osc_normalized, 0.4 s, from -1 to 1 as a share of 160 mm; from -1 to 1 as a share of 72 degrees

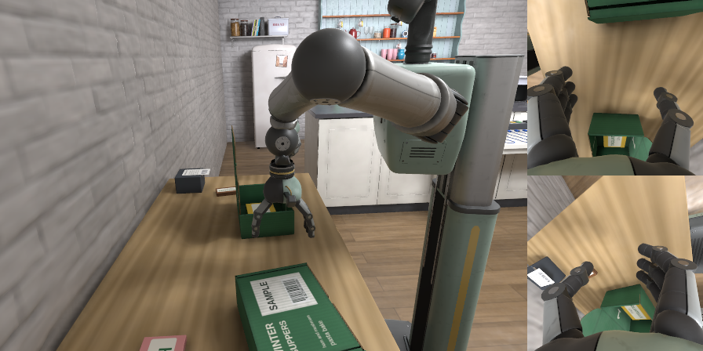R 460 -404 155, 25 0 -97, -95 18 -24, 65, tips 0 -42 145, 23 41 146, 0 41 146, -23 41 147. L 382 239 128, 0 -1 -100, 96 28 0, 119, tips 0 69 145, 23 -68 146, 0 -68 146, -23 -68 146. Base. Camera 286 978 541, 18 -93 -34, -98 -18 -3

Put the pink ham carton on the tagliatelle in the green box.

[0.003, -0.001, -0.002, 0.000, 0.000, 0.000, -0.04, 0.000, 0.000, 0.000, 0.000, 0.000, 0.000, 0.000, 0.000, 0.000, 0.000, 0.000, 0.000, 0.468, 0.369, 0.000, -0.003, -0.002, -0.011, -0.90, 0.000, 0.000, 0.000, 0.000, 0.000, 0.000, 0.000, 0.000, 0.000, 0.000, 0.000, 0.000, 0.000, 0.000, 0.000]
